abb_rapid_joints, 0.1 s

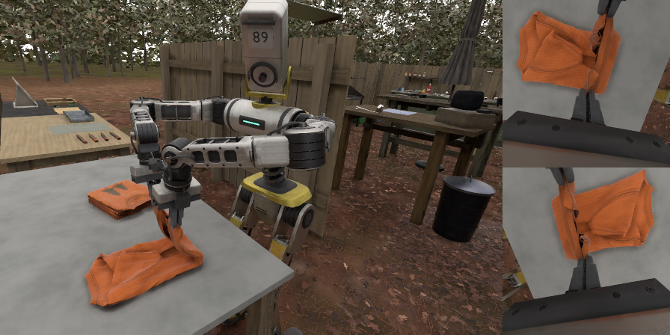R joints 90 36 -93 105 91 -77 -13, 430 -85 937, 3 17 -98, 99 -15 0, 3. L joints 97 27 -103 94 102 -71 -34, 450 52 937, -3 -17 -98, -99 15 0, 3. Torso joints 408. Base. Camera 797 623 1347, -70 -62 -35, -68 73 6
T_ROB_R: MoveAbsJ [89.7,36.1,-93.2,104.9,91.2,-77.0,-13.0], vmax, fine, tool0;
T_ROB_R: g_MoveTo 2.9;
T_ROB_L: MoveAbsJ [97.3,27.0,-103.1,94.3,101.6,-71.5,-33.8], vmax, fine, tool0;
T_ROB_L: g_MoveTo 3.5;
Set_torso [407.6];
Set_base [0.0,0.0,0.0];

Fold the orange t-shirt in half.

T_ROB_R: MoveAbsJ [89.6,35.4,-93.1,105.7,91.0,-76.9,-12.5], vmax, fine, tool0;
T_ROB_R: g_MoveTo 0.6;
T_ROB_L: MoveAbsJ [97.6,28.7,-103.4,96.9,101.0,-71.3,-32.2], vmax, fine, tool0;
T_ROB_L: g_MoveTo 1.9;
Set_base [6.0,0.1,-0.6];
